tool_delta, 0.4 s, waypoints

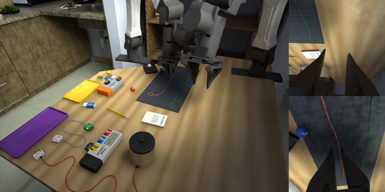R 102 375 667, -2 99 -10, 92 -2 -39, 16. L 173 316 476, -22 93 -30, 77 -2 -63, 45. Camera 411, -3 60 80, 100 4 0

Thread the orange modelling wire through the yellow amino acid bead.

R495478440501499513499 L500500500
